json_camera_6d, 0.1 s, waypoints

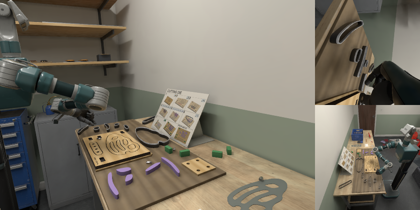R -401 115 1203, 80 60 6, 7 -19 98, 11, tips 15 28 125, 16 65 125, 7 43 74, -10 40 66, -21 39 59. Base. Camera 416, -5 -98 -19
{"arm": {"position": [-0.401, 0.115, 1.203], "rotation": [-0.594, 0.779, 0.198, 0.071, -0.195, 0.978], "gripper": 0.011, "thumb": [0.015, 0.028, 0.125], "index": [0.016, 0.065, 0.125], "middle": [0.007, 0.043, 0.074], "ring": [-0.010, 0.040, 0.066], "little": [-0.021, 0.039, 0.059]}, "base": [0.000, 0.000, 0.000]}

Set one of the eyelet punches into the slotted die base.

{"arm": {"position": [-0.400, 0.116, 1.198], "rotation": [-0.584, 0.762, 0.279, 0.201, -0.198, 0.960], "gripper": 0.011, "thumb": [0.015, 0.028, 0.125], "index": [0.015, 0.064, 0.125], "middle": [0.007, 0.043, 0.074], "ring": [-0.010, 0.040, 0.065], "little": [-0.021, 0.039, 0.059]}, "base": [0.000, 0.000, 0.000]}
